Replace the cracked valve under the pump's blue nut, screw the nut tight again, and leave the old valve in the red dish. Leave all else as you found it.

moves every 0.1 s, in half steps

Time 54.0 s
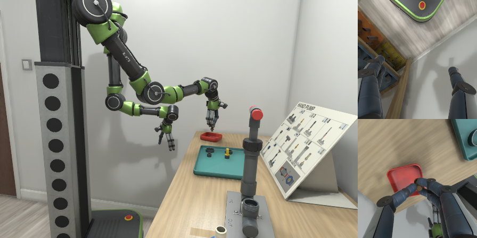C510 R551560545499600499438499421001t500491645i512509646m488508646e469513481 L482603575500600500441500581126t500575645i512426647m488426647e407532559

R515526600501492499500t500502499m500498499
R508520563i500498499
R504510531t500501500i500499500m500499500
Rt500501500
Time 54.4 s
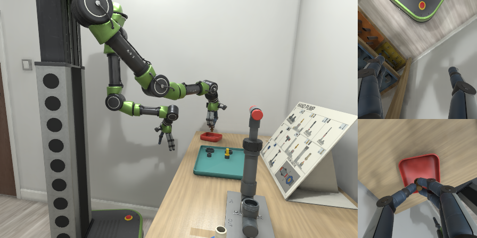C510 R553563555500600499440499420002t500490645i512509646m488509647e474505489 L482603575500600500441500581126t500575645i512426647m488426647e407532559

hold
Rt500501500
Ri500499500
Rm500499500
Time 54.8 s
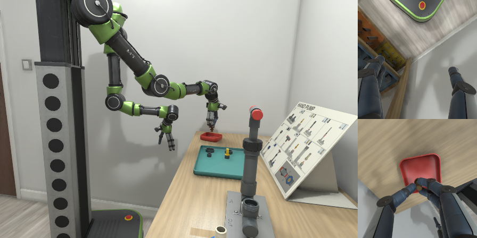C510 R553563556500600500440500420002t500490645i512509647m488509647e474505489 L482603575500600500441500581126t500575645i512426647m488426647e407532559

hold
R499498496t500500499
Rm500499499
Ri500500499
